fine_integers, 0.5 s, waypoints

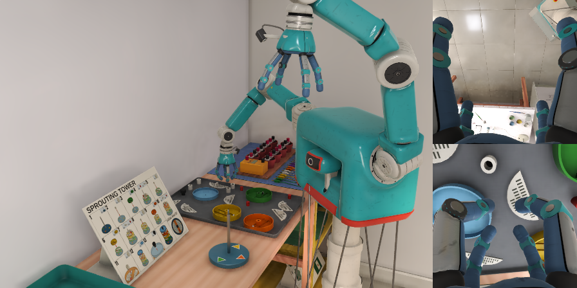R 261 -610 102, 0 0 -100, 15 99 0, 34, tips 0 -24 123, 24 0 123, 0 24 123, -24 0 123. L 395 334 716, 10 0 -100, 0 -100 0, 126, tips 0 73 123, 73 0 123, 0 -73 123, -73 0 123. Base. Camera 839 1264 916, -26 -91 -31, -96 28 -2
26104,-60969,10210,-2436,-31287,38,3430,0,-2416,12290,2407,0,12301,0,2354,12303,-2408,0,12301,39462,33369,71637,-31360,-1,-1552,12610,0,7272,12312,7280,0,12308,0,-7280,12308,-7280,0,12308,0,0,0

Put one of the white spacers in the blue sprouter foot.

24243,-65695,5882,-2572,-31270,38,3444,0,-2352,12336,2386,0,12314,0,2387,12313,-2386,0,12314,39548,33356,71644,-31359,-2,-1536,12610,0,7273,12311,7281,0,12308,0,-7281,12308,-7280,0,12308,-42,0,1
